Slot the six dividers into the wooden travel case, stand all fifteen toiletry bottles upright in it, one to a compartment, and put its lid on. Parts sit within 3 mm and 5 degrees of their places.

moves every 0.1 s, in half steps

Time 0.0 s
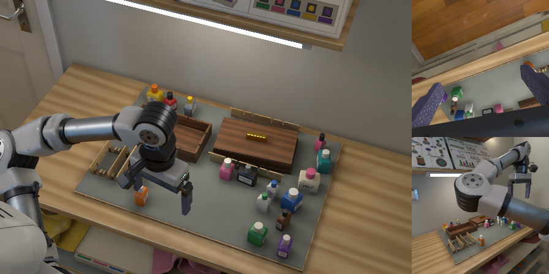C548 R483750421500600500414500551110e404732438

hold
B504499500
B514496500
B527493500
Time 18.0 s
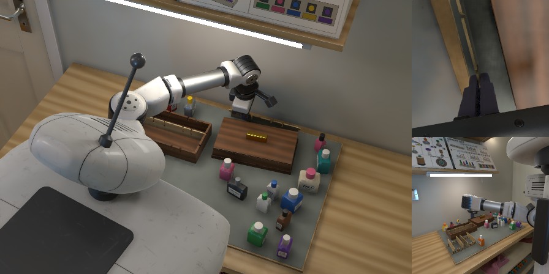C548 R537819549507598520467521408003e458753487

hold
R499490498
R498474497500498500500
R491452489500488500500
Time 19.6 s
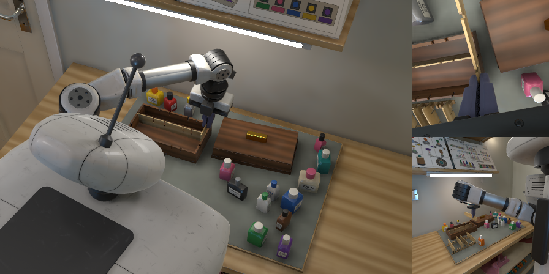C548 R507799520491600503596510473002e434734474

R468492495498414494500e473512491
R468496497501414494500e467520490
R468502497501414494500e469506483
R468504497501416494500e471494479
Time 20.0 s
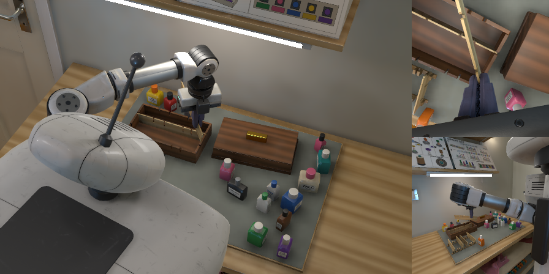C548 R500798519495600498593505537002e428736471

R468506497503416495500
R469510499505418496500
R470510501503422498500e471508482
R474512500502434496500e470526488
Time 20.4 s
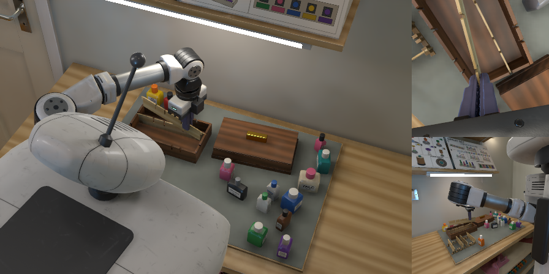C548 R493800519499600499556501583002e422735467

R480518500503448498500e477520490
R487520500503466500500
R494520499502484499500
R497520500500494500500
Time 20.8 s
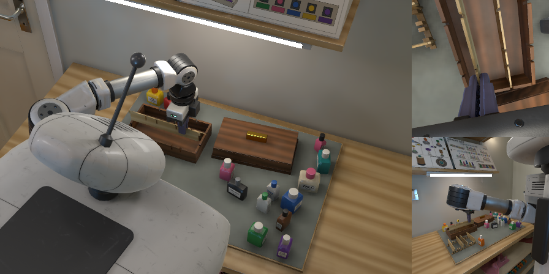C548 R491804519500600500537500593002e418738465

R498516501
R501508502
hold
hold
R499504498
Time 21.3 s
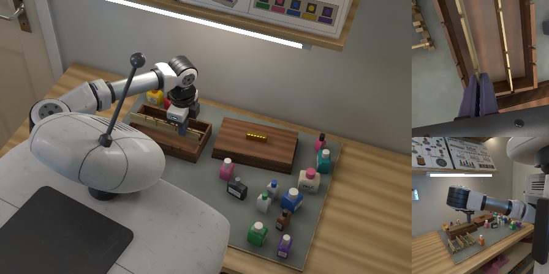C548 R491806519500600500537500593002e418739466

R499508498501500502500
R499512498502500503500
R502514499502500503500
R502516499
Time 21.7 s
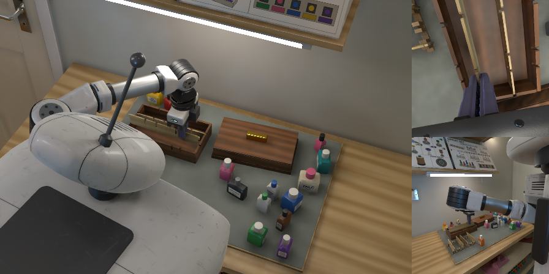C548 R490808519498600501537500593002e418739466

R500516500
R500512500
R500510500
R502506499501500502500
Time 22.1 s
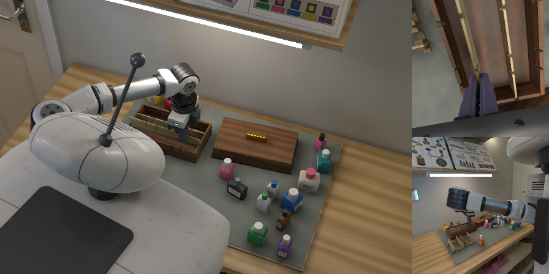C548 R491811519498600501537500593002e419740466

R503504500
R503506500500500500500
R500510500499500498500
R500514500498500497500
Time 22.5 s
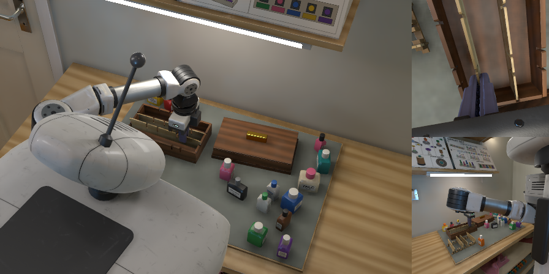C548 R491813519498600501537500593002e419741467

R498518501
R498518501499500498500
R498516501500500497500
R500514500
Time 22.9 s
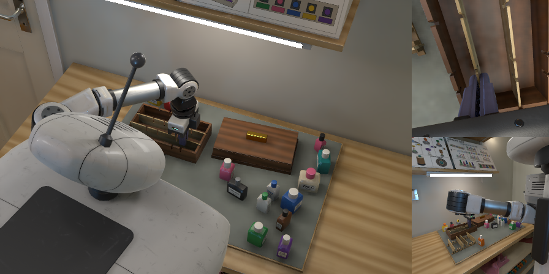C548 R491816519499600500537500593002e418743467

R500512500
hold
hold
R500504500498500501515
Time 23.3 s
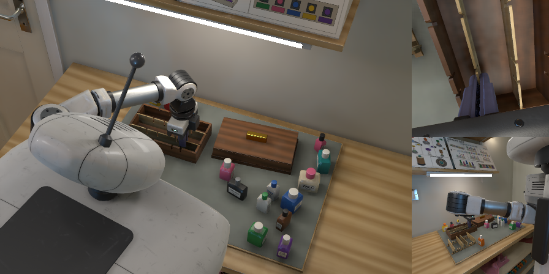C548 R491818519501600500537499593002e418744467

R500502500498500501512
R500502500
hold
hold
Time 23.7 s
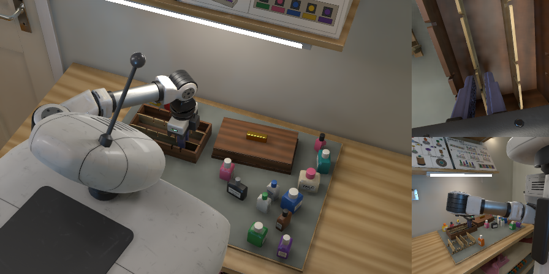C548 R491818519500600500537500593014e418744467

hold
R500490500
R500476500
R498464497500504500500
